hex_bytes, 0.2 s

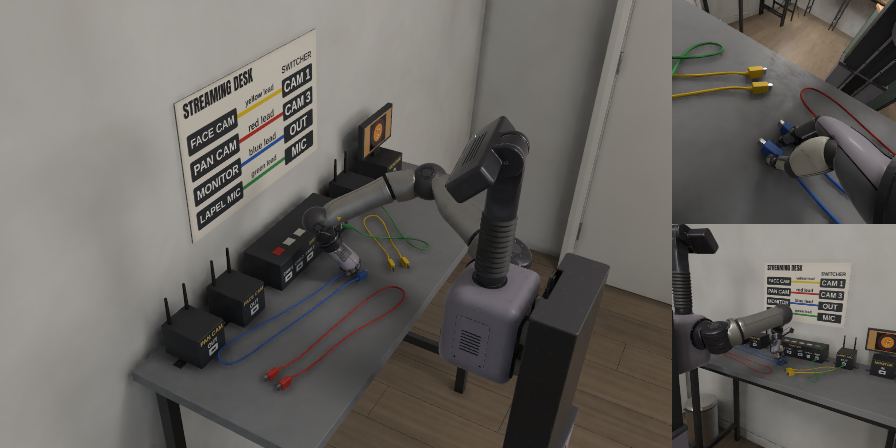R 38 1147 1488, -1 89 46, 80 29 -53, 0, tips 16 31 105, 18 53 107, 4 34 54, -8 32 49. Base. Camera 1164, 0 56 83, 100 0 0

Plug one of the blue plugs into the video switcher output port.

800800800800800800FFF800800800800800800800800800800800800800800800
